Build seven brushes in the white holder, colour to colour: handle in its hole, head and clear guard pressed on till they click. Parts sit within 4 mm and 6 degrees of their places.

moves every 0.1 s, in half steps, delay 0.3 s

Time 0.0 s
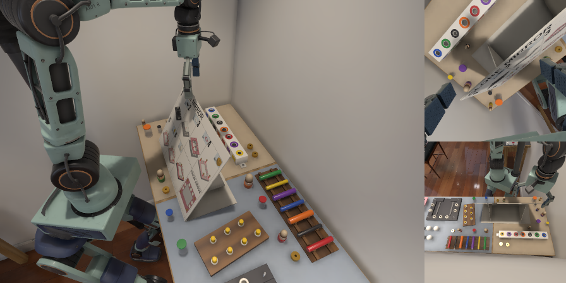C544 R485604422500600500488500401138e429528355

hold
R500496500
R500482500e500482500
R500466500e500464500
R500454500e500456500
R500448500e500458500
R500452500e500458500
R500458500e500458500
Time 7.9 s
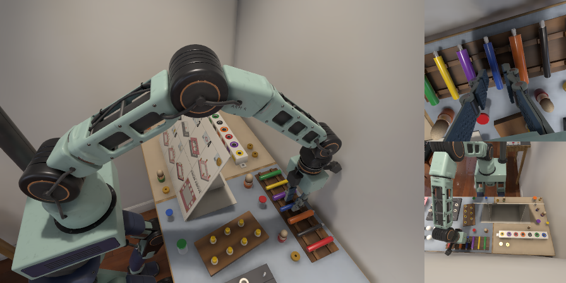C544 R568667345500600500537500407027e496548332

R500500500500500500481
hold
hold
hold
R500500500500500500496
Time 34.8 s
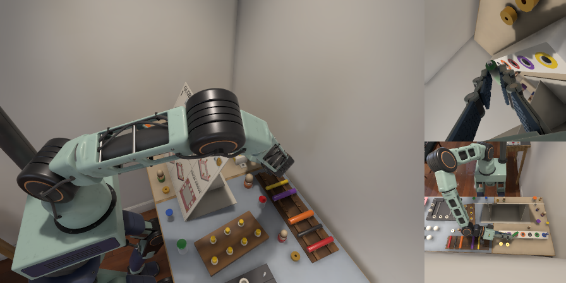C544 R531654418473537589475587457015e504565319

R488490561524472430500
R479488559520470429500
R472486556516470428500
R464486554508468432500
R459486551504466433500
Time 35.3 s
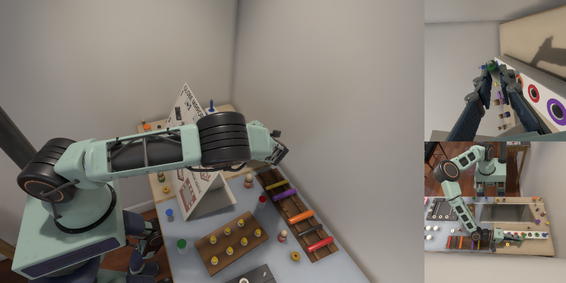C544 R528651435468530590543589485015e507573323

R456486550501464434500
R458488547497464437500
R458488549494460442500
R460490547491456447500
R466498539490458451500
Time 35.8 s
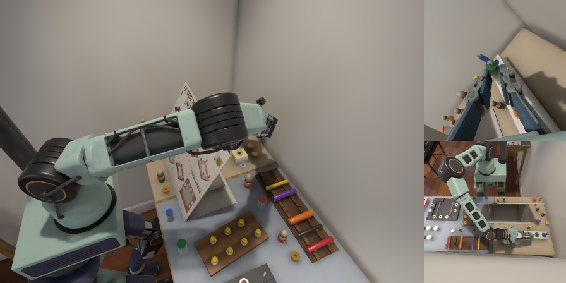C544 R517647450464548580590539517015e503563334

R474504529492462459500
R485508516493472471500
R494510508496484483500
R498506500498492492500
hold
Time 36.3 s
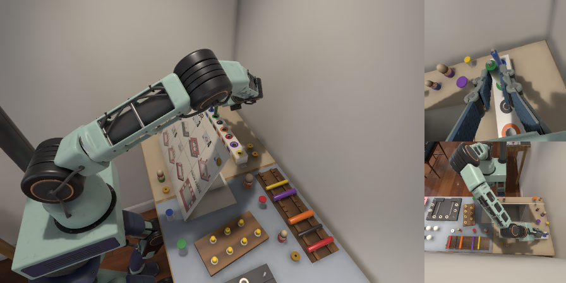C544 R508647460463569562587503549015e496555351

R500500500
hold
hold
R500502502499500502500
R502508501497500505500
R502512501
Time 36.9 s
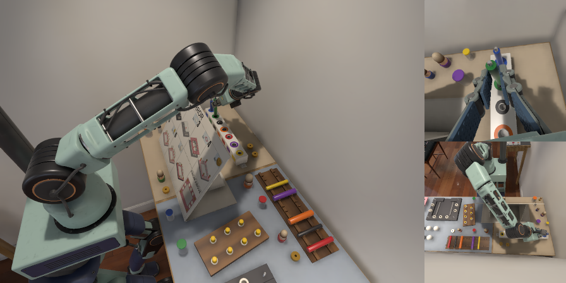C544 R508648460463571560585501552015e495555352

R500512500500500502500
R498510500
R500510500
R500510500
R500512500
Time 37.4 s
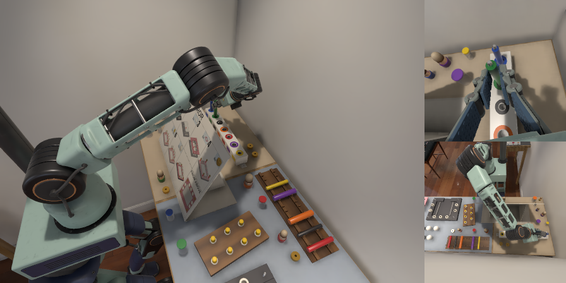C544 R508651460461570559585503552015e496558353

R500512500
R500512500
R500512500
R500512500
R500510500
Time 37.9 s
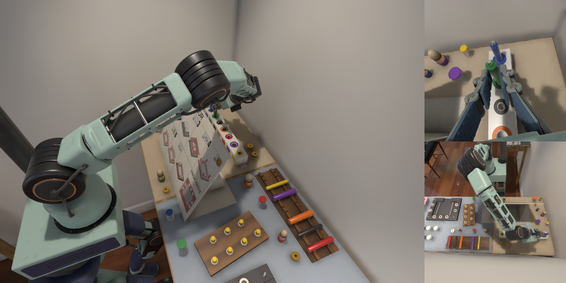C544 R508654460461570559585503552015e497560354

R500510500
R500510500
R500512500
R500512500
R498510500
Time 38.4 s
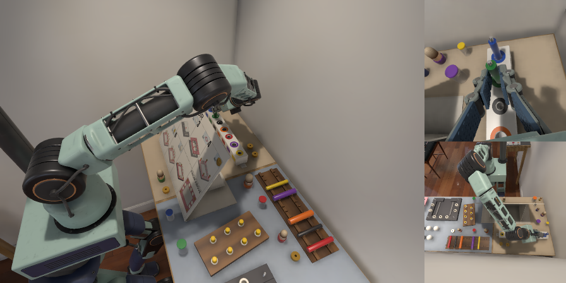C544 R508657460461570559585503552015e498562354

hold
hold
hold
R500500500500500500512
hold
hold
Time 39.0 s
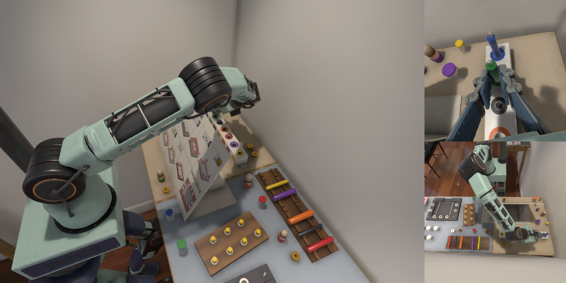C544 R508659460461571559585503552015e498563354

hold
R501496498
R504486493
R512476481500502502500
R522468462501506506500
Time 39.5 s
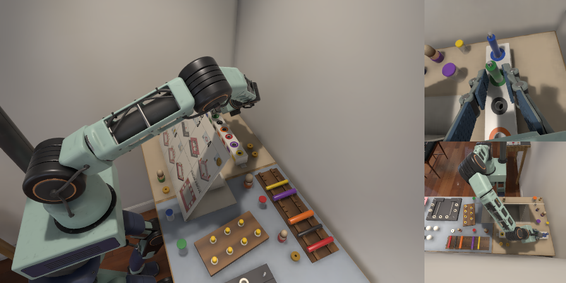C544 R508659460461571559585503552028e498563354

R533466441502512510500
R540474420502520518500
R547486404504528526497
R551496395503532530500e511500411
R552500393499532531500e506500420
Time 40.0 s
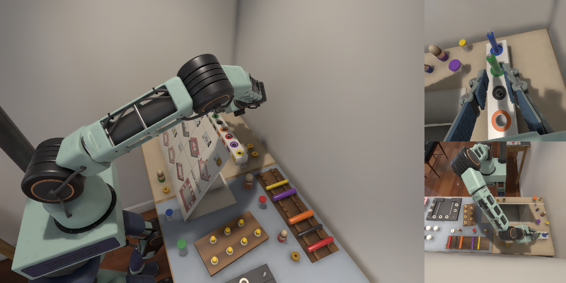C544 R514651450462568563589507546028e499557342

R552502393497532530500e502500430
R552504391493530531500
R552502391491528529500
R552502391486528528500
R552502391481526525500
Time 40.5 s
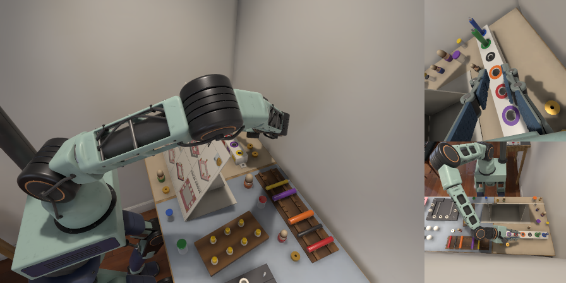C544 R529651421466558574593533517025e501557320

R554502390477526524500
R552504393474526521500
R554504390469526518500
R552504391466526514500
R552504393464526511500
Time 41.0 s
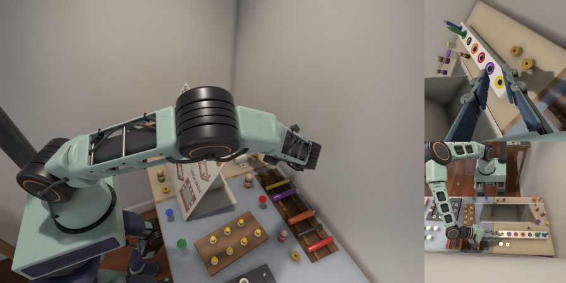C544 R544651391471563572582555485025e499554312

R552504391459528508500
R552502391456528504500
R552502391455528501500
R554504390452530497500
R554504390450532496500
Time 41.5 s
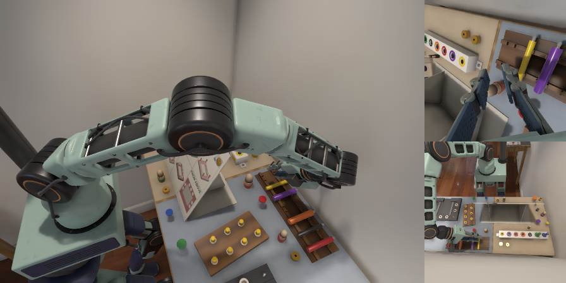C544 R559652360480582554567551447025e497550315

R550508400451532493500
R543518414454530490500
R532524437463526490500
R519524467473518492500
R509518487483510496500
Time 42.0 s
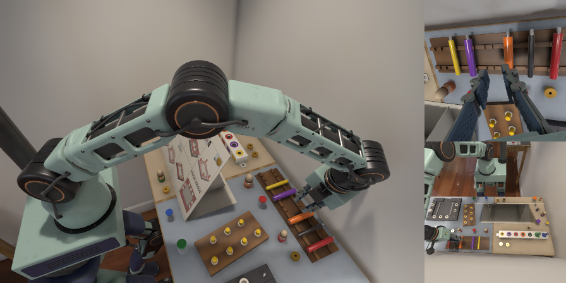C544 R573653331494598517547518413025e497549323

R503510497
R502504500498500499500
hold
hold
R498500500
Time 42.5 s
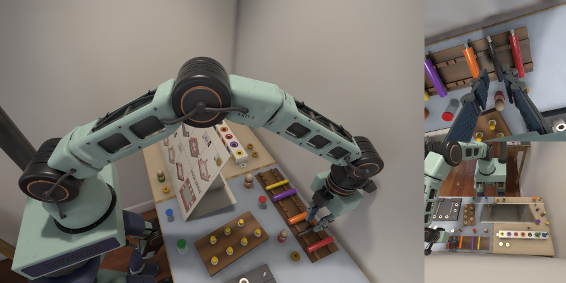C544 R577658324499600500536500407025e498550328

hold
R500508500
R502518500
R502532500
R502544500
